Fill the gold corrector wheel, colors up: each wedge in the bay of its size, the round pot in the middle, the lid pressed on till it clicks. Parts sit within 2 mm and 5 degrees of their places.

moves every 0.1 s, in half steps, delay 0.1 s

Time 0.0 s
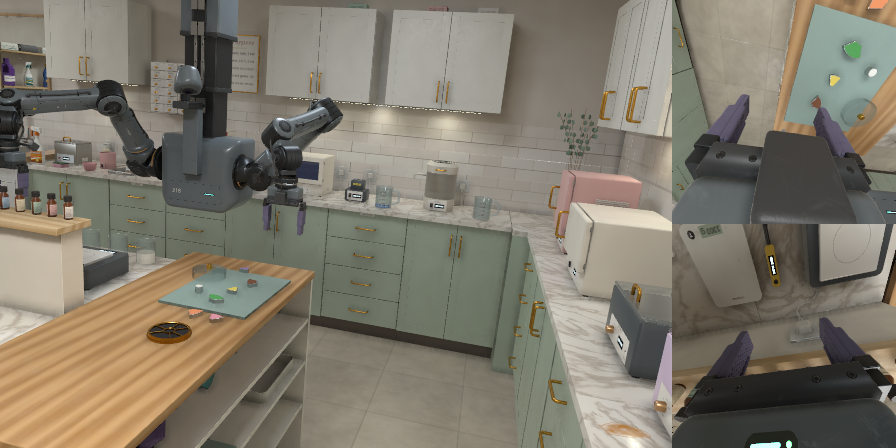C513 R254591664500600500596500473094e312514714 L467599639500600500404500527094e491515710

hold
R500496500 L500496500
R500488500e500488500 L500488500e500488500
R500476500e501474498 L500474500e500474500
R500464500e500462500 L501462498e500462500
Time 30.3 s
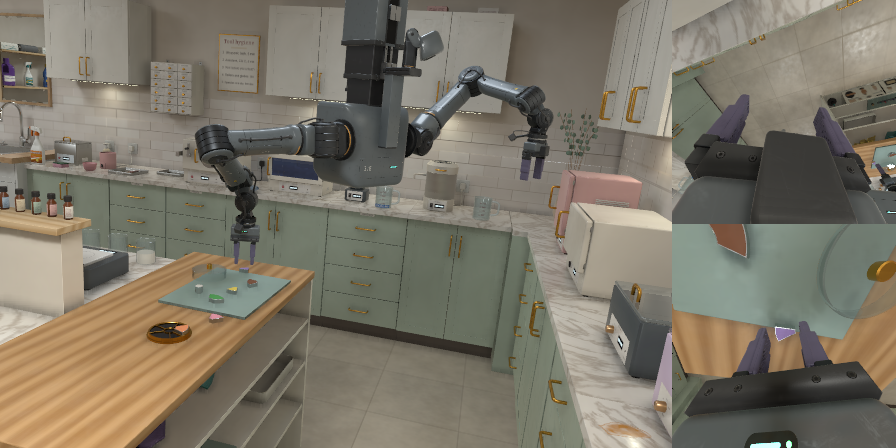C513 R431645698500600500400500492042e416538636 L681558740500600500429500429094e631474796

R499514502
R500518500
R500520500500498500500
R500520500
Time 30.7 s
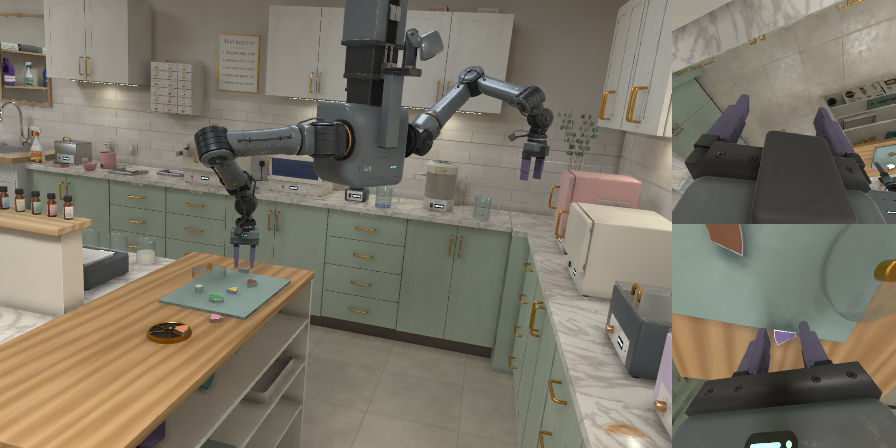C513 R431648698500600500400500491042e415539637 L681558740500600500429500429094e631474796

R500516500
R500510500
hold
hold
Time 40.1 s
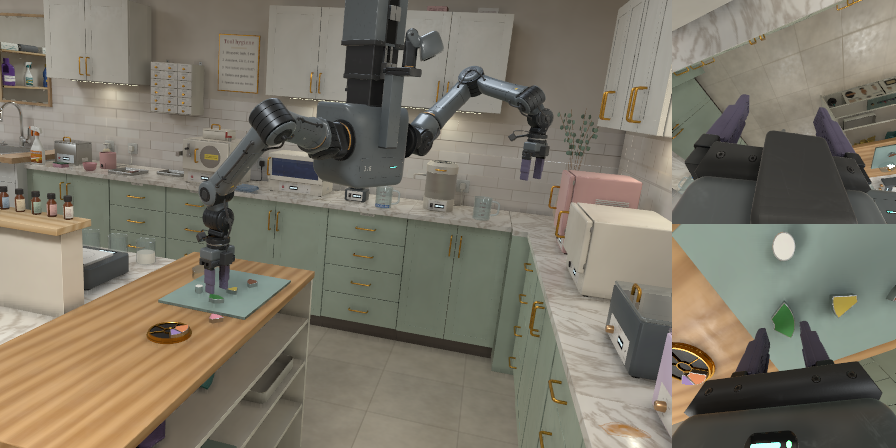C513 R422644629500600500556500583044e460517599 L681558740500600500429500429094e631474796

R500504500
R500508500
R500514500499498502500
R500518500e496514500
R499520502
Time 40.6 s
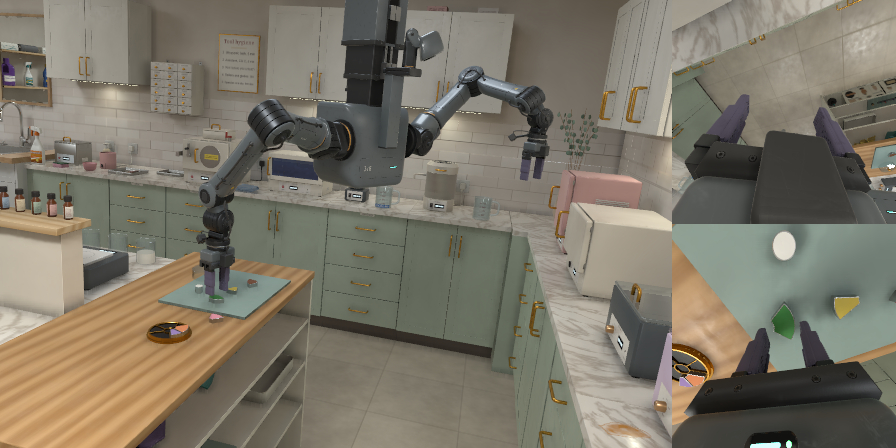C513 R422646629500600500555500583044e459519599 L681558740500600500429500429094e631475796

R499520502
R500516500
R500510500
hold
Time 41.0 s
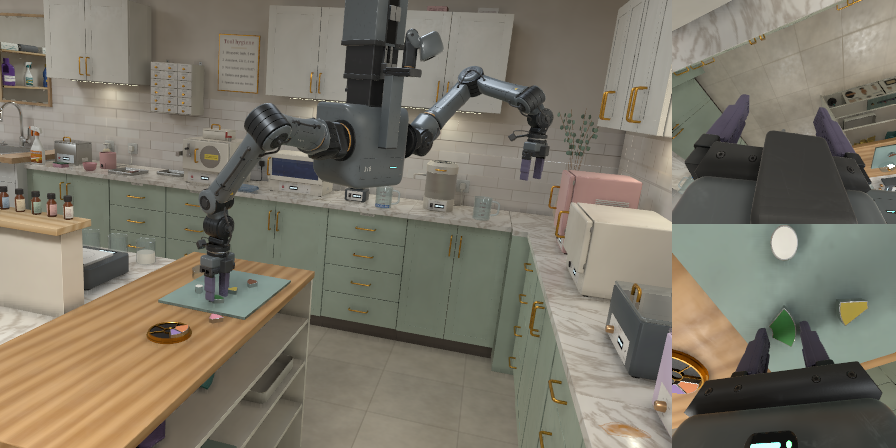C513 R421650629500600500555500583044e456521600 L681558740500600500429500429094e631475795

hold
R500500500500500500460
R500500500500500500460
R500500500500500500460
hold
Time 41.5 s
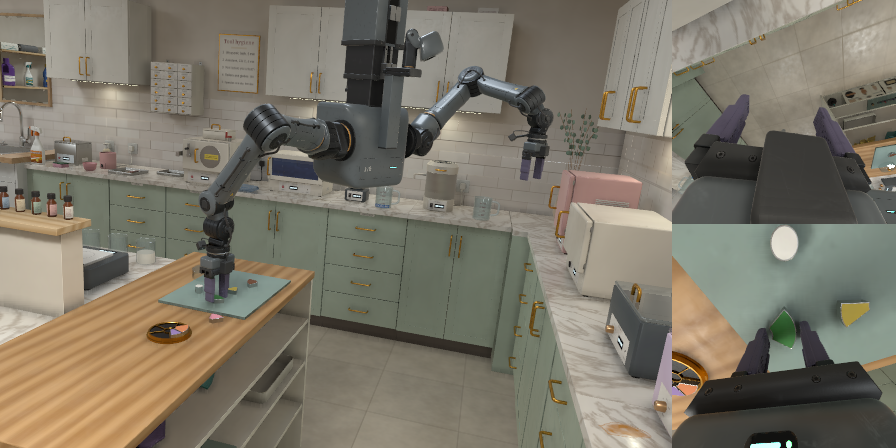C513 R421651629500600500555500583035e456521600 L681558740500600500429500429094e631475795

R500500500500500500490
R500500500500500500490
R500500500500500500490
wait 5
R501488498
R499476497500498500500
R497468494500490500500
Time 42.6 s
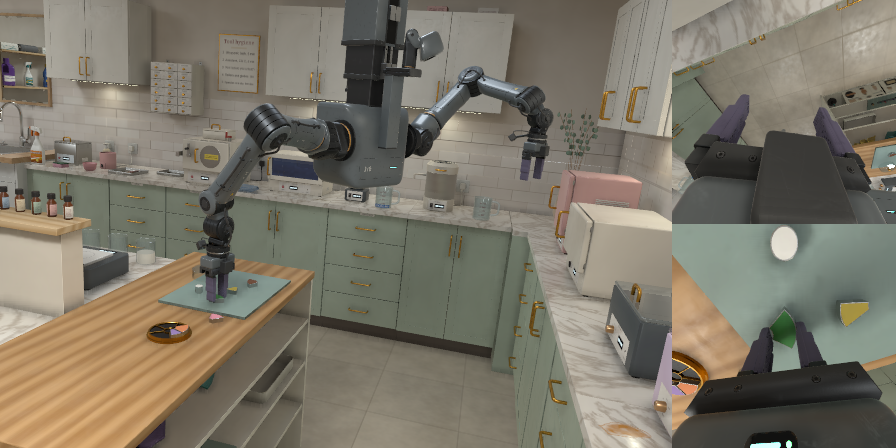C513 R421648629499600500555501584034e458520599 L681558740500600500429500429094e631475796

R495466488501480498500
R492478477501462498500
R487492466500446500500
R484500457500434500500
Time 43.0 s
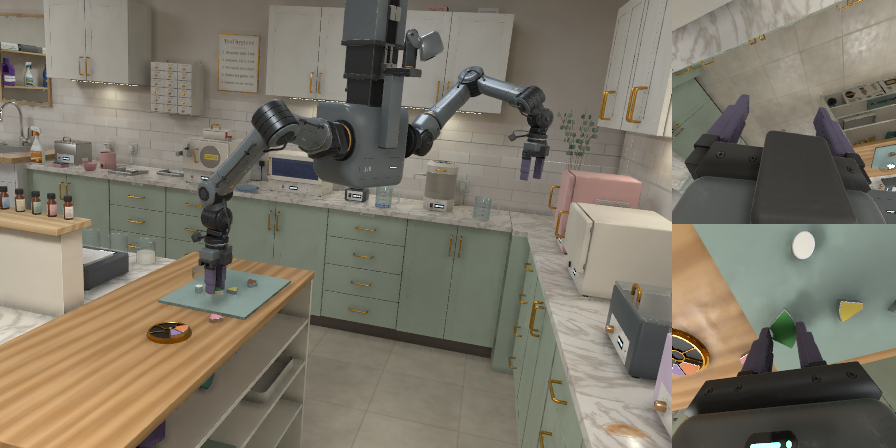C513 R420643624500600500530500595034e463519598 L681558740500600500429500429094e631475795

R483500452500428500500
R483500452500426500500
R481500451499424502500
R481500451499424502500
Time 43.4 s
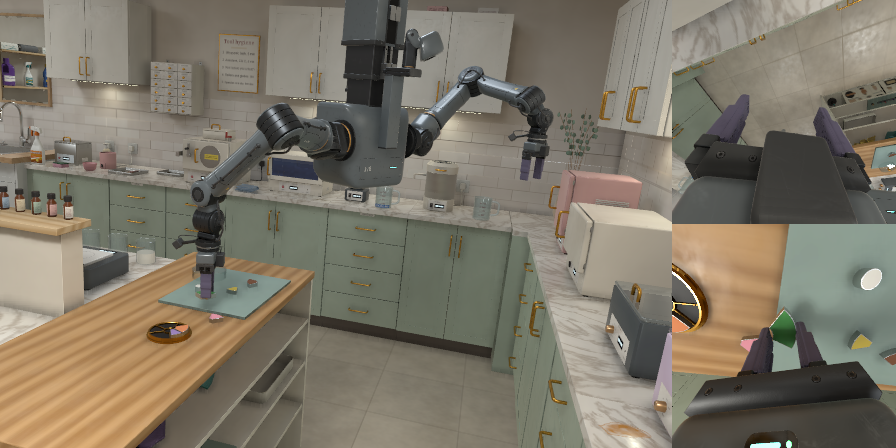C513 R415643613500600500473500596034e466521596 L681558740500600500429500429094e631475795

R483500452500424500500
R483500452500424500500
R481500451500424500500
R481500451500424500500
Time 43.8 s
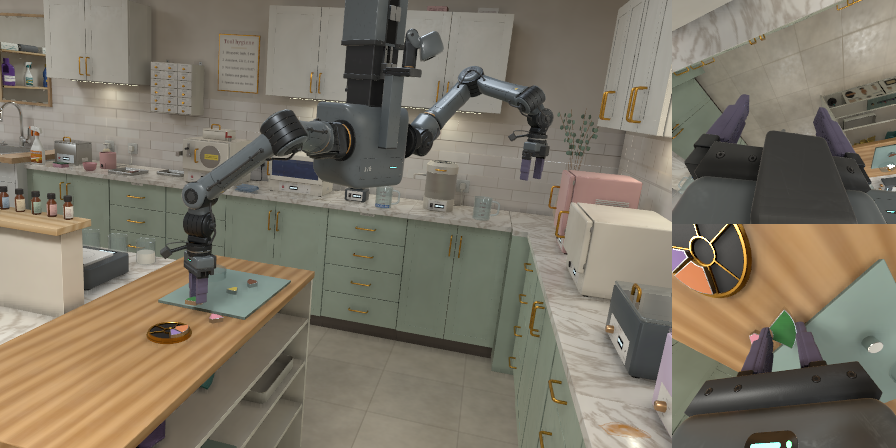C513 R411643602500600500424499565034e468525595 L681558740500600500429500429094e631475795

R482500454498424499500
R483500452498424499500
R481500451500426500500
R483500452500426500500
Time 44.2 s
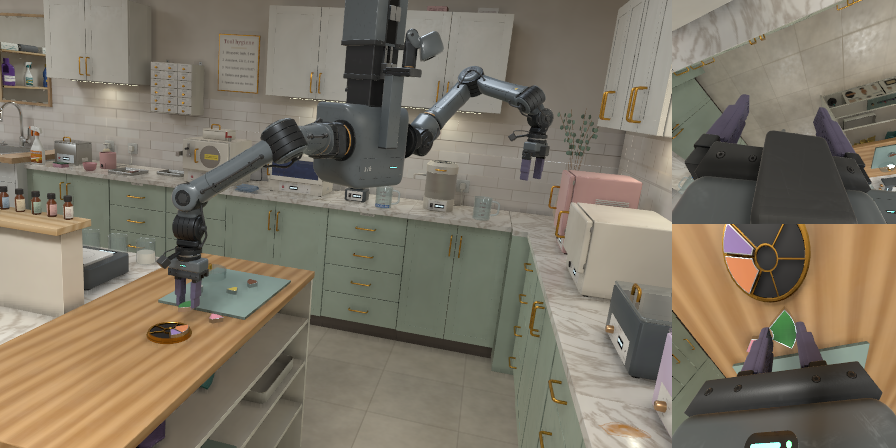C513 R407643592500600500401500512034e468530595 L681558740500600500429500429094e631475795

R483500452500424500500
R483500452500424500500
R483500452500424500500
R482500454498426499500
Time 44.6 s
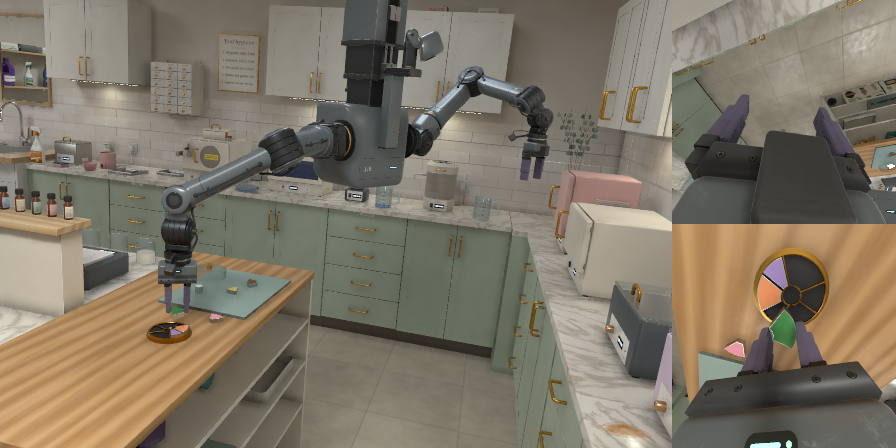C513 R404643582500600501408500462034e466536596 L681558740500600500429500429094e631475796

R483500455498430499500
R484500457500436500500
R486500463500444500500
R488502471498456499500
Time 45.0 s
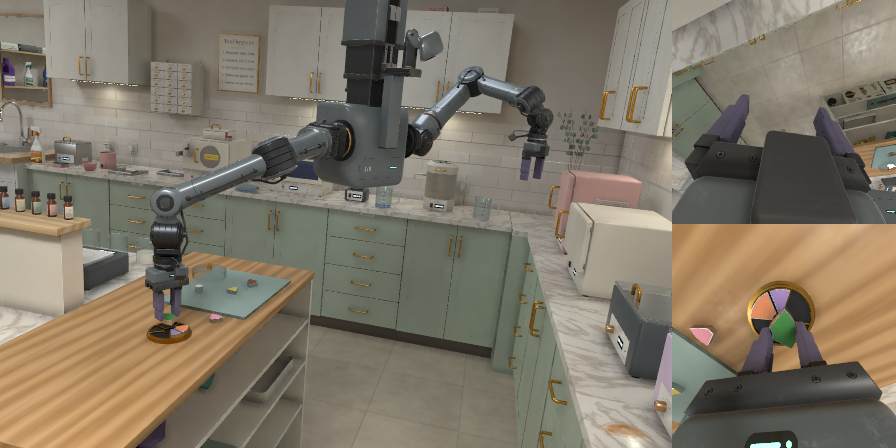C513 R400643572500600501443500418034e461541598 L681558740500600500429500429094e631475796

R493504480497466501500
R494506486499478502500
R498510490500486500500
R497512496
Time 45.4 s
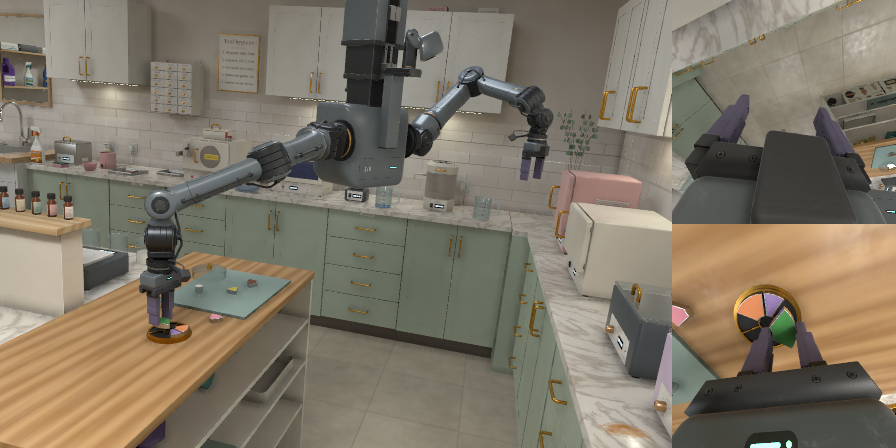C513 R399645568500600500460500408034e458544599 L681558740500600500429500429094e631475796

R498512499500498500500
R498508499
R500504500
hold
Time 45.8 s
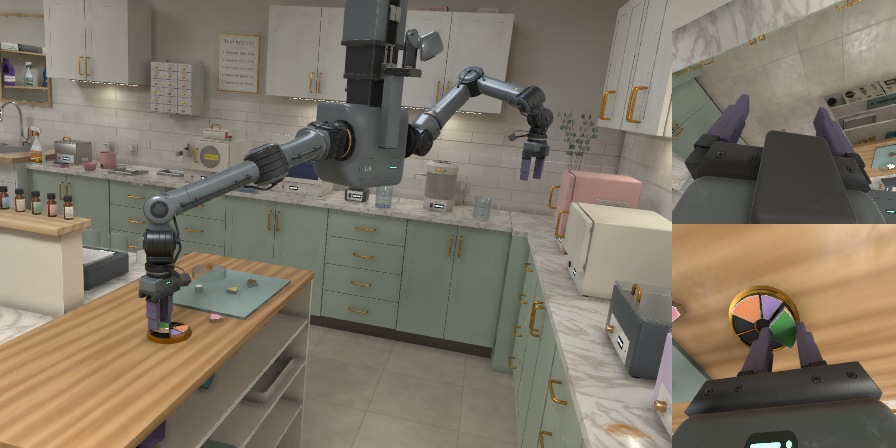C513 R398647568500600500461500408034e457545600 L681558740500600500429500429094e631475796

hold
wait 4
R501502498
R501506498
R500508500
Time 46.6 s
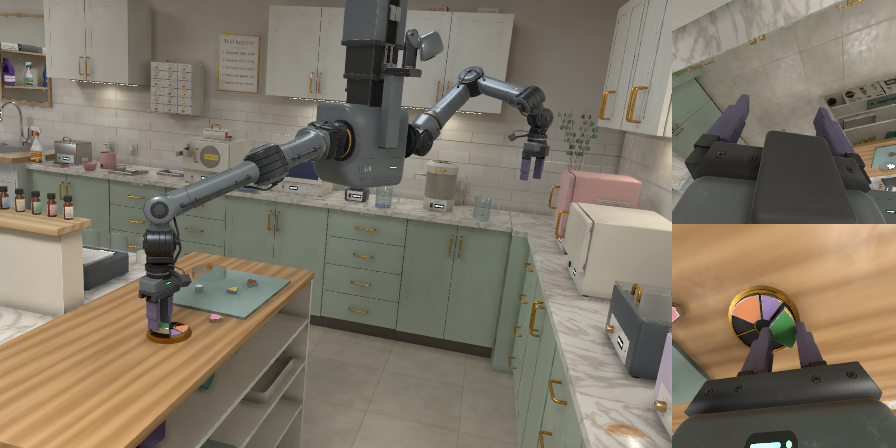C513 R399647568500600500461500408034e457545600 L681558740500600500429500429094e631475795

R500510500
R501510498
R498508499
R500508500
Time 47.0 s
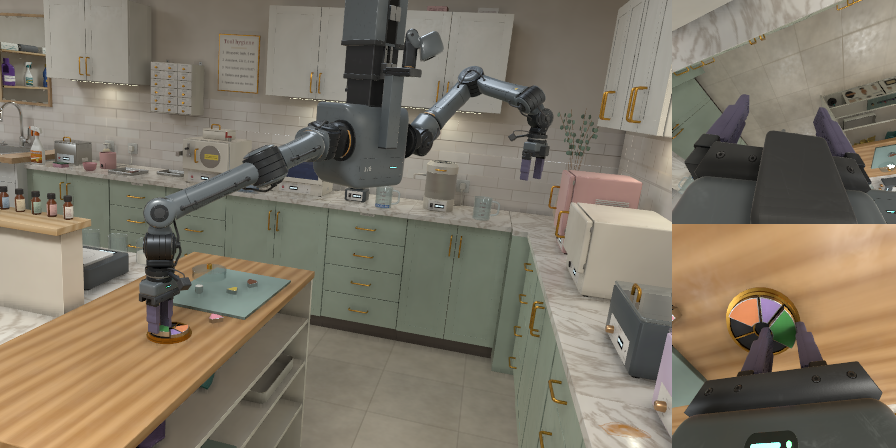C513 R399649568500600500461500408034e456546600 L681558740500600500429500429094e631475796

R500508500
R500506500
R500504500
hold
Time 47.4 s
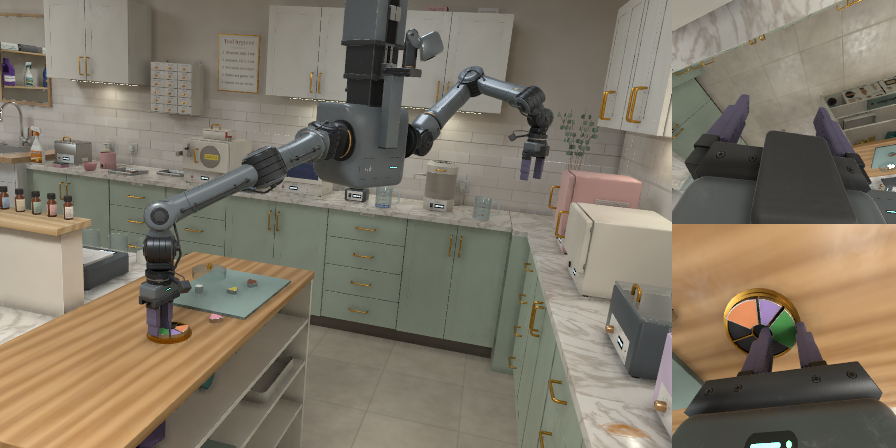C513 R399651568500600500461500408034e456547601 L681558740500600500429500429094e631475796

hold
hold
hold
R500502500500500500510
R500502500500500500506
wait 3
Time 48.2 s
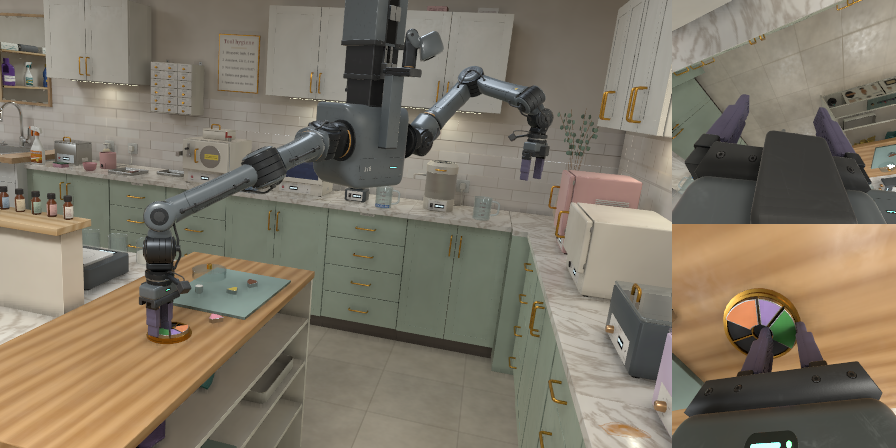C513 R399651568500600500461500408040e456547601 L681558740500600500429500429094e631475796

hold
R500492500
R501482503
R507470513
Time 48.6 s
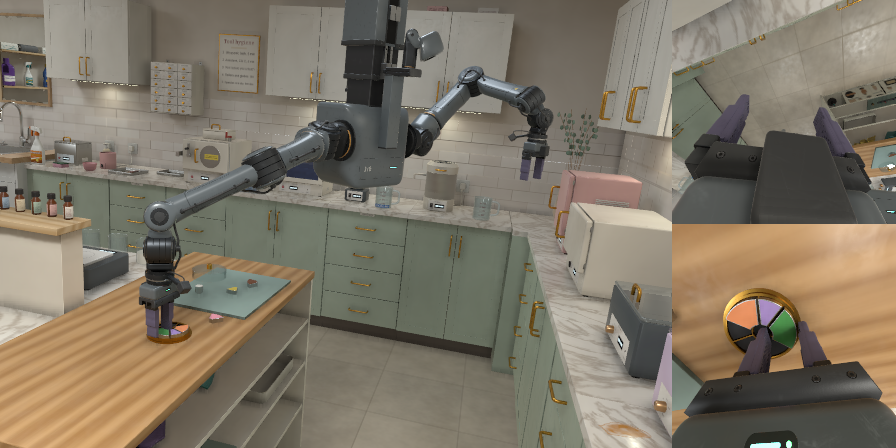C513 R399649568500600500461500408040e457546600 L681558740500600500429500429094e631475795

R513460532500498500500
R523462555501498498503
R533478579501498498500
R541494597500498500500
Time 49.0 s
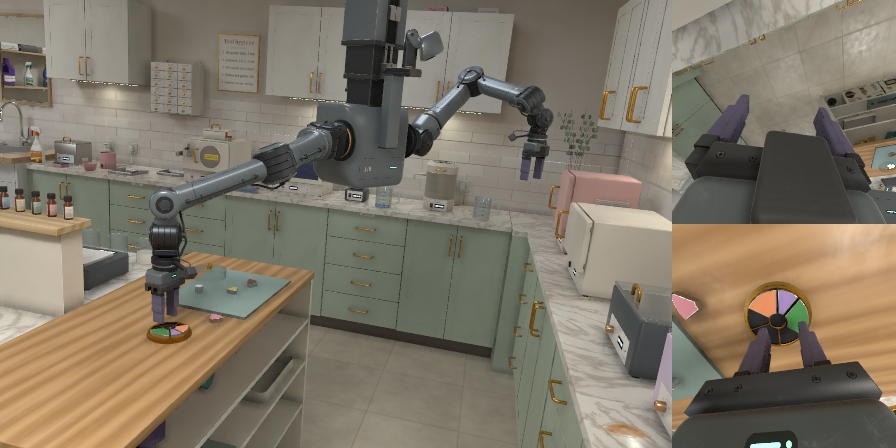C513 R402642577500600500462500408040e468543595 L681558740500600500429500429094e631475795

R545500606502496501500
R544500608e545502492
R542500609e528486495
R543502609501498498500e518486496
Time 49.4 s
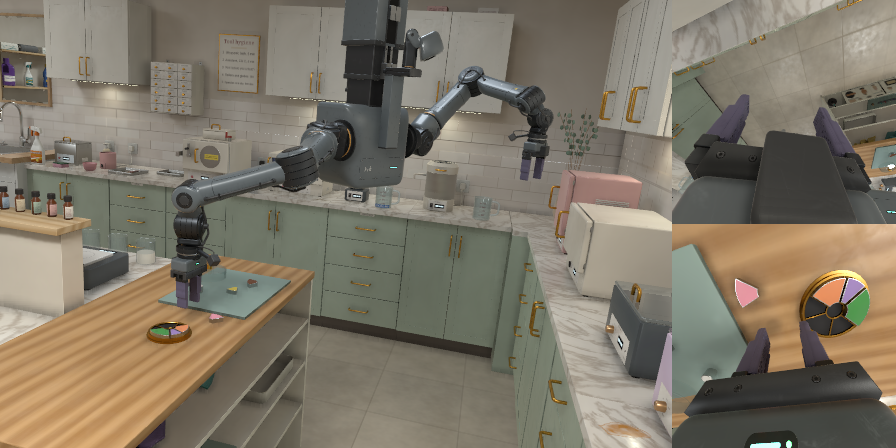C513 R412642600500600500464499407043e479542593 L681558740500600500429500429094e631474795

R548502610501496498500
R546500609e507504499
R544500608502496501500e488486501
R544500605e473484504
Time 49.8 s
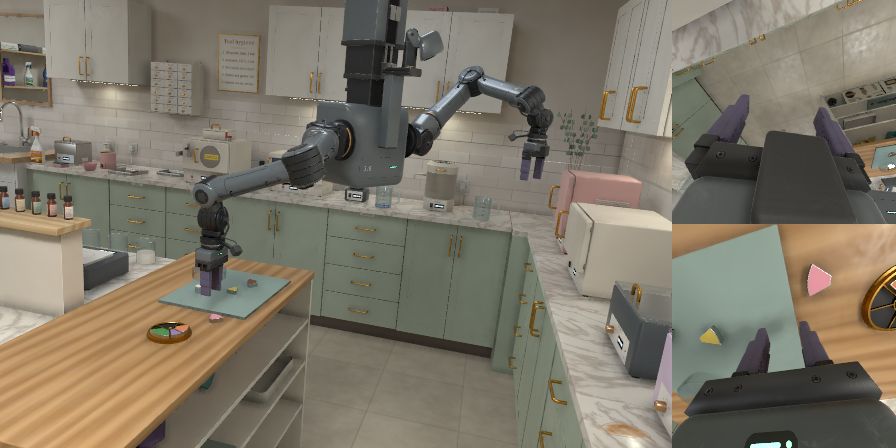C513 R423642627499600499467499406043e480541593 L681558740500600500429500429094e631474796

R543500602501498498500e466500504
R538502591501498498500
R529504568
R519506542
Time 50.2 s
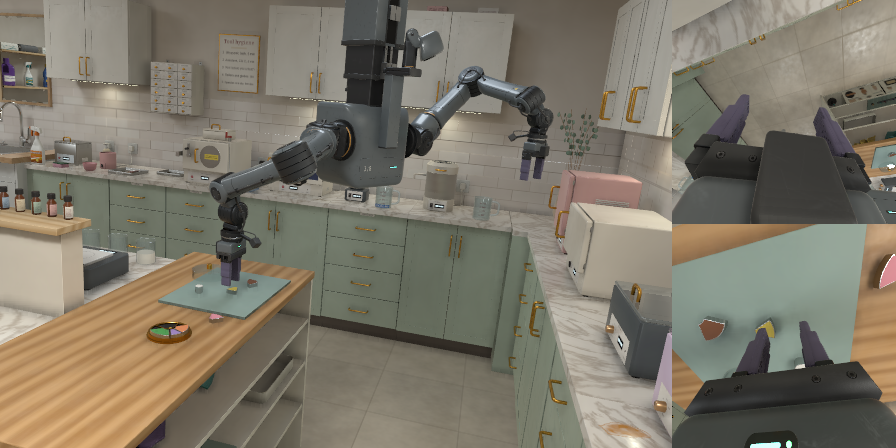C513 R431642645500600499468499405043e473542594 L681558740500600500429500429094e631474796

R507510520
R501510507
hold
R500500500
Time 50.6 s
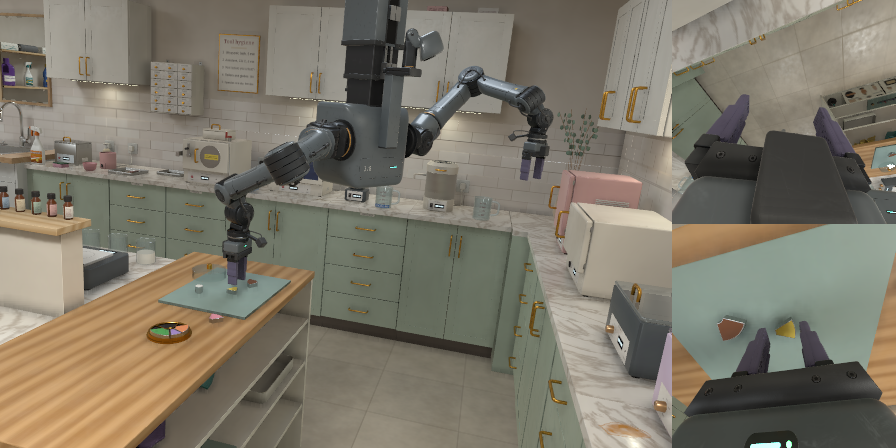C513 R433644649500600500468500405043e470543595 L681558740500600500429500429094e631474796

hold
hold
hold
R500504500500498500500
R500510500
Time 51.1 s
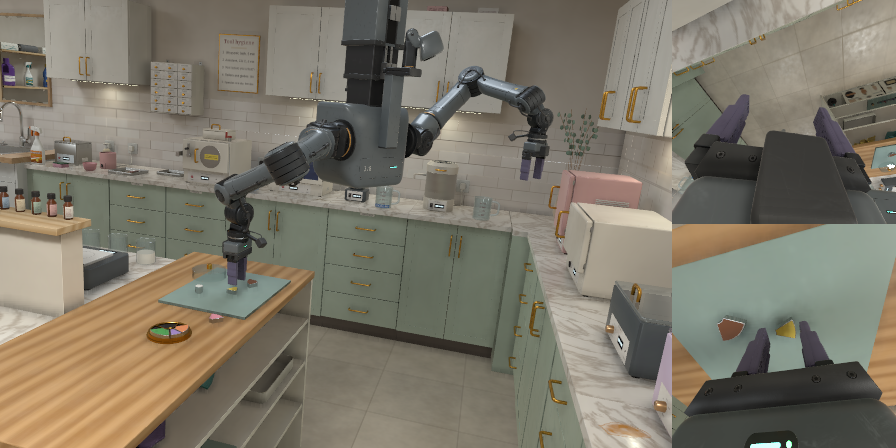C513 R433644649500600500469500405043e470543595 L681558740500600500429500429094e631474796

R500516500
R501520498
R501522498
R501520498
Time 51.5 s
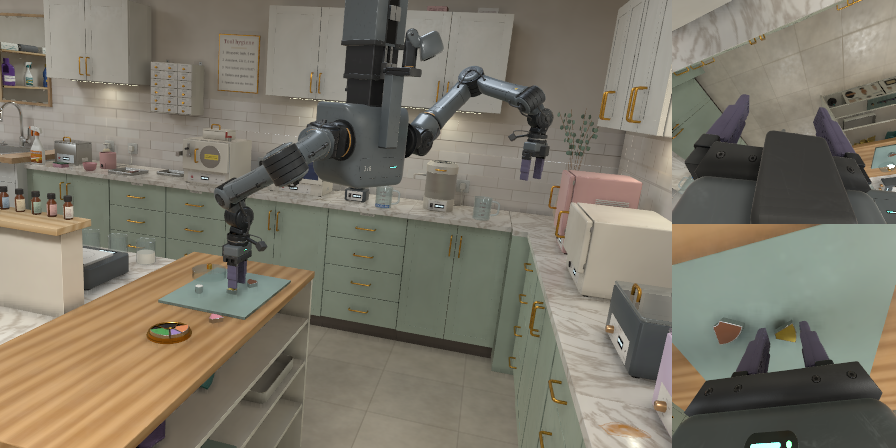C513 R433648649500600500469500405043e469544595 L681558740500600500429500429094e631474796

R500516500
R500510500
hold
hold
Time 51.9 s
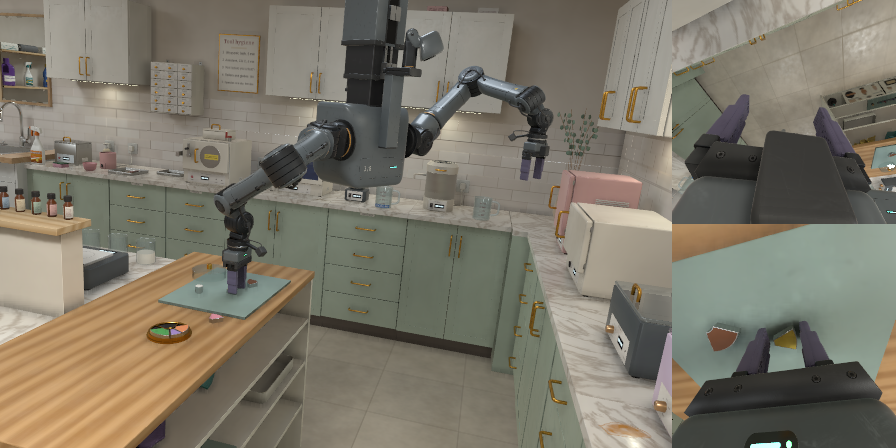C513 R433651649500600500469500405043e468544596 L681558740500600500429500429094e631474796

R500500500502500501460
R500502500500500500460
R500500500500500500460
R499500502500500500460
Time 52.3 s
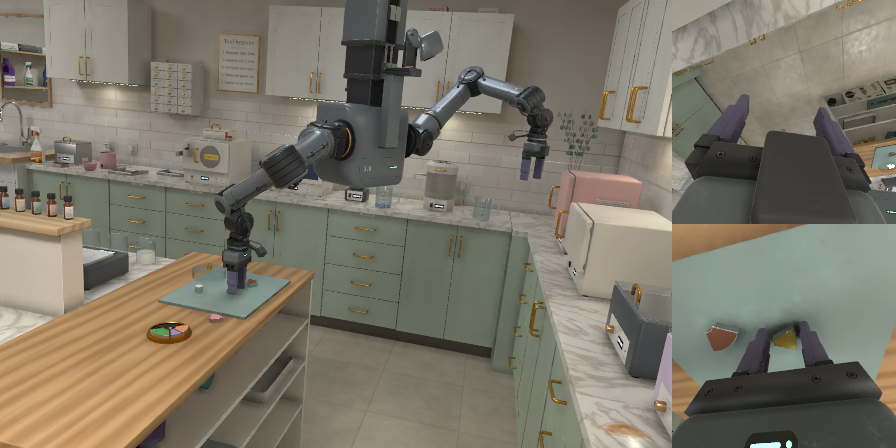C513 R433651649500600500469500405033e469544596 L681558740500600500429500429094e631474796

hold
R500500500
hold
hold
hold
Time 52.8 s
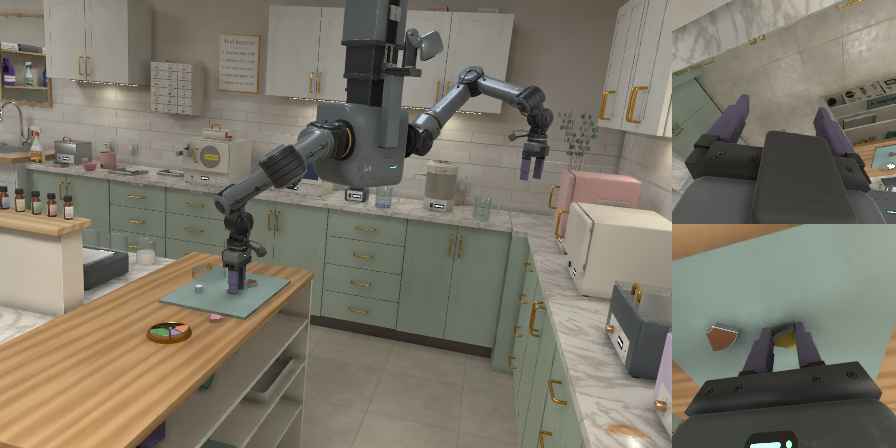C513 R433651649500600500469500405032e469545596 L681558740500600500429500429094e631474796

hold
R500488500
R499476497500502500500
R498468492500510500500
R494468486500520500500
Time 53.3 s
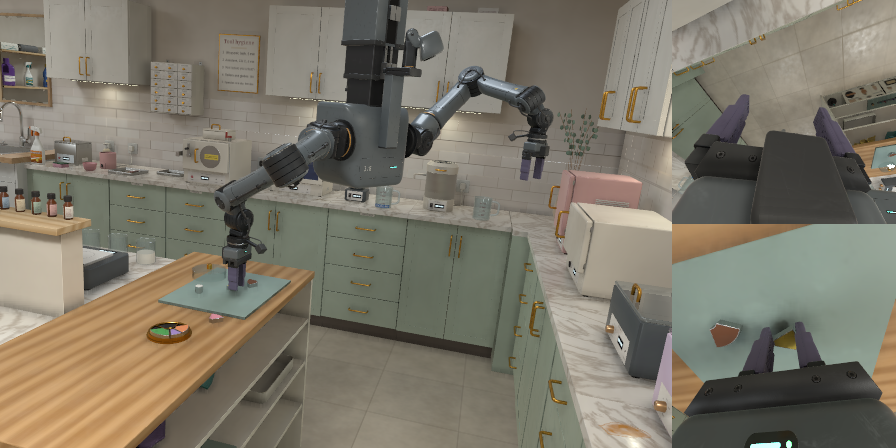C513 R432646648500600500466500406032e471543595 L681558740500600500429500429094e631474796

R489480474500538500500
R484494462500556500500
R482500454500568500500
R480500448500576500500
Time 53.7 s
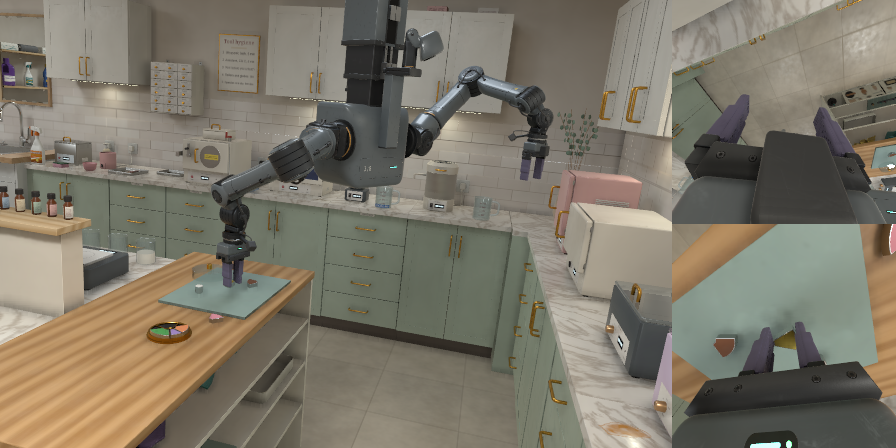C513 R429644639500600500427500432032e474539594 L681558740500600500429500429094e631474796

R478500447499578502500
R476500447499578502500
R479500446500580500500
R479500446500580500500
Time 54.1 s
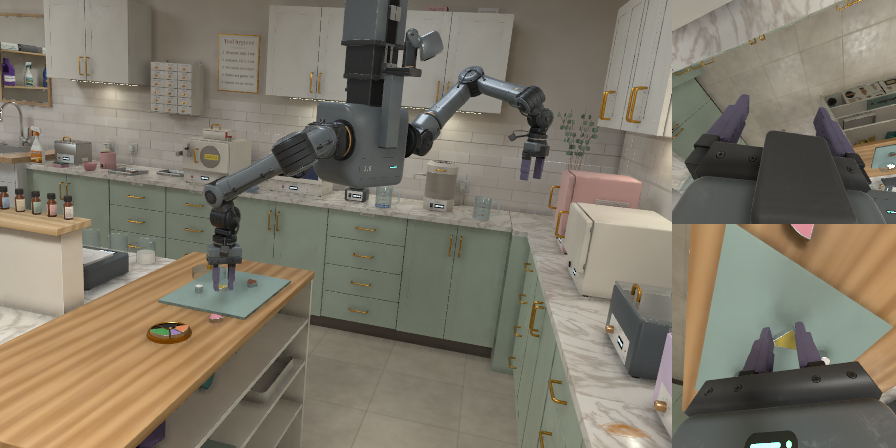C513 R424644629500600500402500478032e475534593 L681558740500600500429500429094e631474796

R479500446499580502500
R478500447499580502500
R478498447500580500500
R478498447500580500500
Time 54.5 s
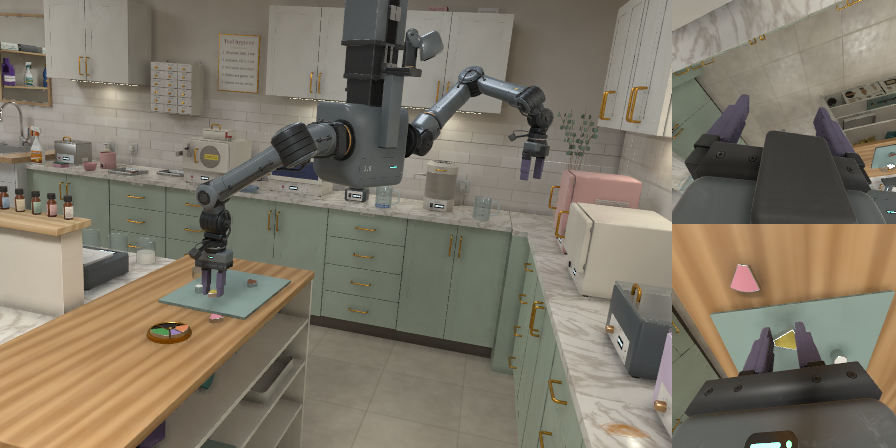C513 R420644617500600500408500538032e474529594 L681558740500600500429500429094e631474796

R479500446499580502500
R479500446499580502500
R478500447500580500500
R476500447500580500500
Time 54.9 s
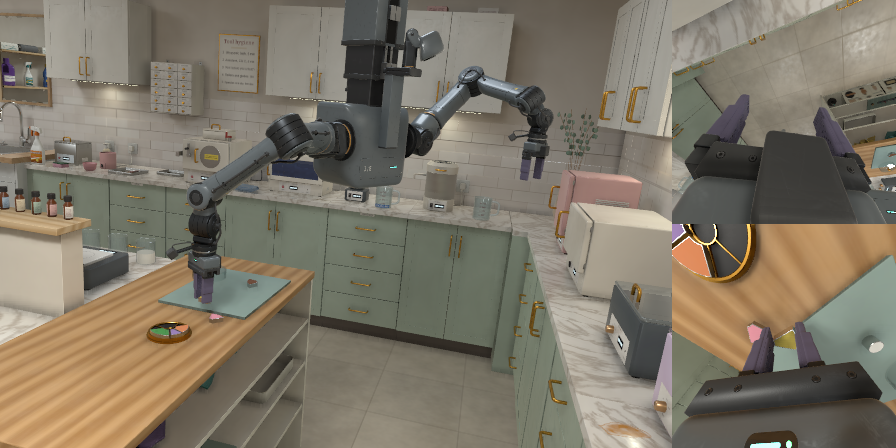C513 R415644605500600500447500585032e470524595 L681558740500600500429500429094e631474796

R478500447500580500500
R481500447500578500500
R480500448499576502500
R479500450499574502500
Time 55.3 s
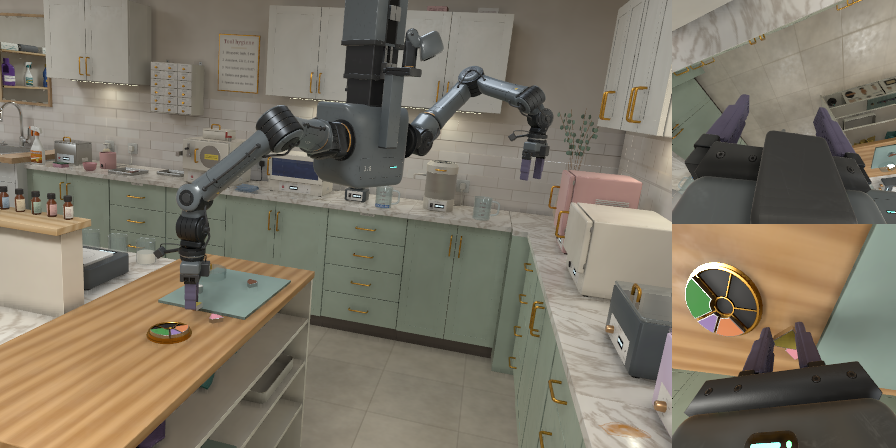C513 R410644593500600500504500600032e463520597 L681558740500600500429500429094e631474796

R482500454500568500500
R483500459500560500500
R487500468499548502500
R492504477499536502500
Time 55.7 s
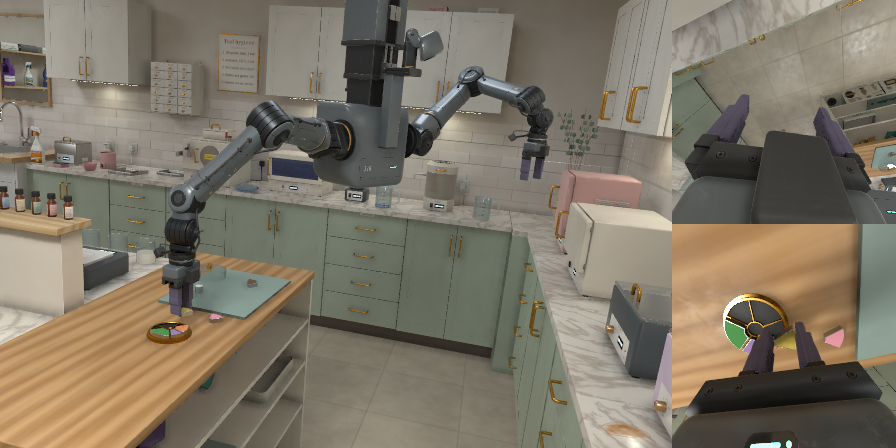C513 R406644584499600500551500586032e457519600 L681558740500600500429500429094e631474796

R495508484500524500500
R496510491500514500500
R498512495498506499500
R498512499
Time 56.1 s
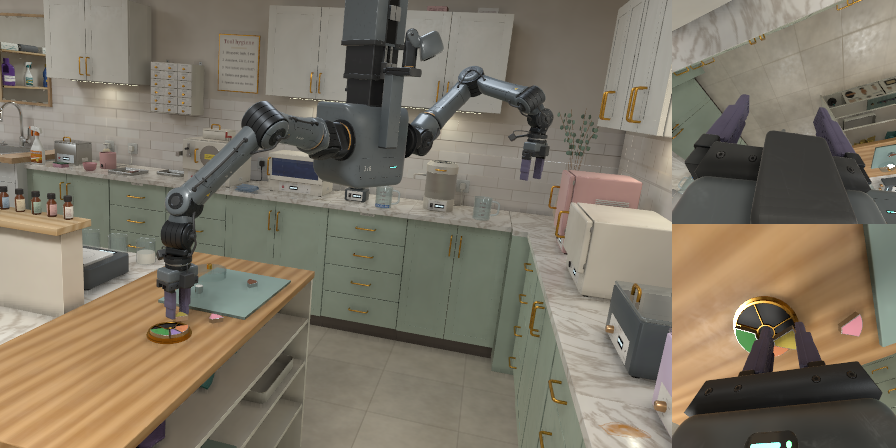C513 R406646582500600500559500581032e454520601 L681558740500600500429500429094e631474796

R497508501500502500500
R501504498
hold
hold
